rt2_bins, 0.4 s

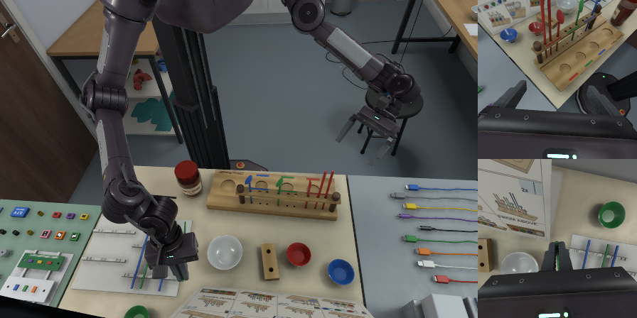R 328 -566 118, 18 -19 -96, -72 -70 0, 5. L 542 -8 157, -24 -66 -71, -94 34 0, 110. Base. Camera 623 -640 831, -41 49 -77, 82 57 -9

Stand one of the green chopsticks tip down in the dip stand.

0 154 155 163 92 97 167 255 128 128 128 128 128 128 0 128 128 128
